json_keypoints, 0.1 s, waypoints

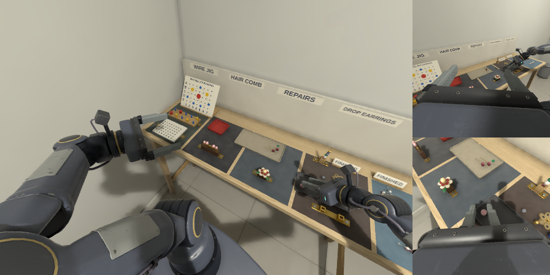R 525 -11 64, 28 68 -68, 93 -38 0, 26. L 183 366 321, 95 -30 -11, -32 -94 -12, 110. Base. Camera 27 56 645, 48 49 -73, 71 -70 0
{"right": {"points": [491.6, -92.8, 145.5, 503.6, -2.7, 63.9, 545.9, -19.8, 64.0]}, "left": {"points": [69.3, 402.2, 333.4, 162.3, 304.5, 312.9, 203.4, 426.8, 328.5]}, "base": [0.0, 0.0, 0.000]}

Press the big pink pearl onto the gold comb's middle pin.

{"right": {"points": [494.4, -95.8, 137.3, 506.4, -5.9, 55.5, 548.7, -23.0, 55.6]}, "left": {"points": [69.4, 402.6, 333.6, 162.3, 304.7, 313.1, 203.6, 427.1, 328.2]}, "base": [0.6, -0.1, 0.000]}
